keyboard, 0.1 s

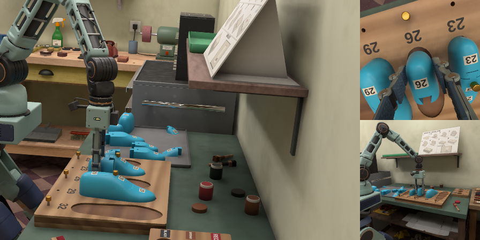R -197 493 1259, 0 100 -1, 0 1 100, 48. Base. Camera 573, 2 26 97, 100 -8 0

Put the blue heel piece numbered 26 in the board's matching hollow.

> d1 f5 x10
